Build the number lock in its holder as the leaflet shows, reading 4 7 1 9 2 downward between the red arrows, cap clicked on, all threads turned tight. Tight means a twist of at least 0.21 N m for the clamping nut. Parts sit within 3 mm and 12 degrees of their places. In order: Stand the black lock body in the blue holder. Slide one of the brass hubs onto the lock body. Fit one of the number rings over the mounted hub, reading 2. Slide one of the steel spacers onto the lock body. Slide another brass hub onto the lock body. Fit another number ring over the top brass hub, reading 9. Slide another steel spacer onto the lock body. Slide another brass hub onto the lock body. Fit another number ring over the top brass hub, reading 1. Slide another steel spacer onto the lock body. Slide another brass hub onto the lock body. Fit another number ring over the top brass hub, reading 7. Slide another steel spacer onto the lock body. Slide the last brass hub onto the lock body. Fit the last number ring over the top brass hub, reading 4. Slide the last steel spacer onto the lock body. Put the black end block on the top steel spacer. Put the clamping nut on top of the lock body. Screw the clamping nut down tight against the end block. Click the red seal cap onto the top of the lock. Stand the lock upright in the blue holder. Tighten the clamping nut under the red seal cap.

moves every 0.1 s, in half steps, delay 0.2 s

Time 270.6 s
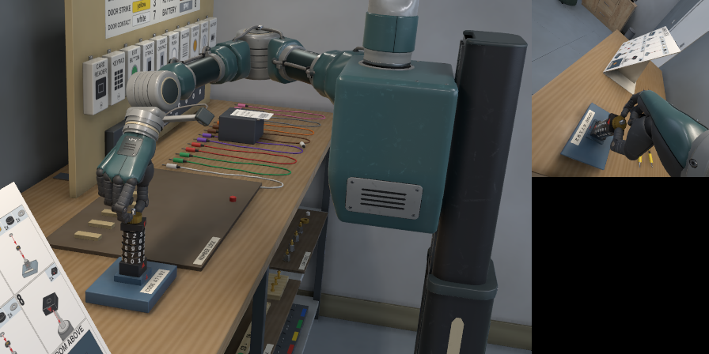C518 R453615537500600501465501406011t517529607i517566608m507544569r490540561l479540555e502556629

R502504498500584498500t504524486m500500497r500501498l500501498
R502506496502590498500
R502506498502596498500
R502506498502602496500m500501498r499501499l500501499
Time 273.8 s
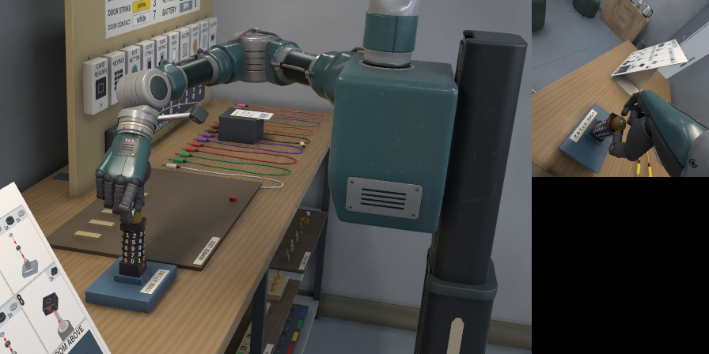C518 R453616537500600500497500400018t517524607i517570608m507544574r490540565l479539559e499559627

R502500496500438502500
hold
R504500500502496500500
hold
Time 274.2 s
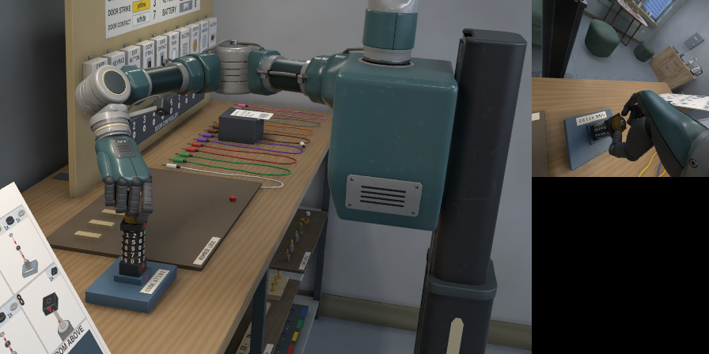C518 R453615537499600499557499418018t517524607i517570608m507544574r490540566l479539559e489564617

hold
hold
R500500498
R500500498500502500500t500506499i500495500
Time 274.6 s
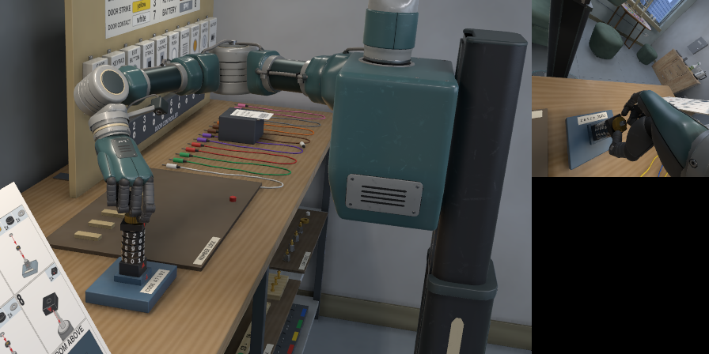C518 R454615537500600500557500418018t517524607i517570608m507544574r490540566l479539559e489563616

R502500498500506500500t501511499i501490500
R502500498500516500500t501506498i501495498m500500499r500500499
R502500498500532500500t501513495i502489494m500500497r500500497l500501498
R502500498500556500500t503521489i504482488l501500497
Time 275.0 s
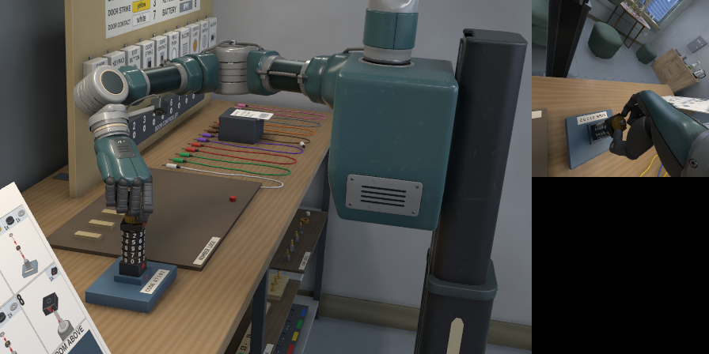C518 R453615537500600500556500417012t517528607i517566608m507544574r490540566l479539559e489563617

R500500500500580498500t503523488i504480487m500500497r500500497l501501497e547488548
R500500498498592498500t504524487i505478487m500500497r500500497l501501498
R502500498498592498500m500500497r500500497l500500498
R502500498498588500500m500500497r500500497l500500498
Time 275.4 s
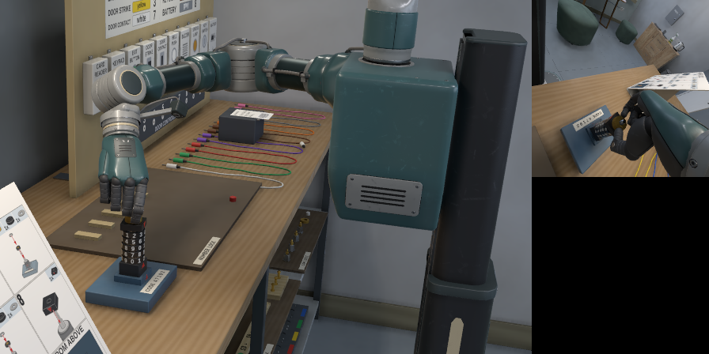C518 R453616537500600501521501402011t517528606i518566607m507544571r490540563l479539557e495562623

R502500496498584498500t503524487m500500497r500501497l500500498
R504500496498580498500
R504502496498578498500i505477486m500500497r500501498l500501498
R504504496500580498500
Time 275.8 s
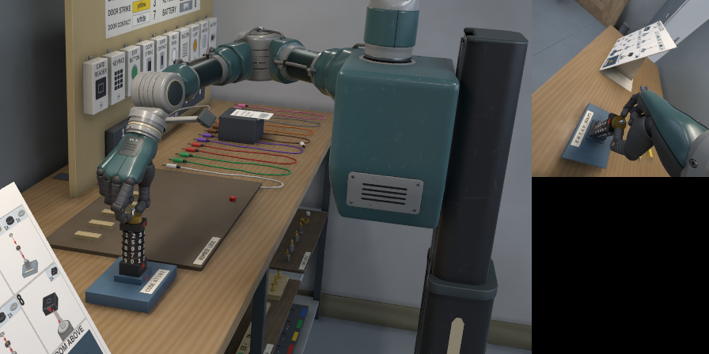C518 R453615537500600501452501412011t517529607i517566608m507544567r490541559l479540554e503556630

R502504496502586498500
R502506498502594498500m500501498r500501499l500501499
R502506498502600498500
R502508498502602496500
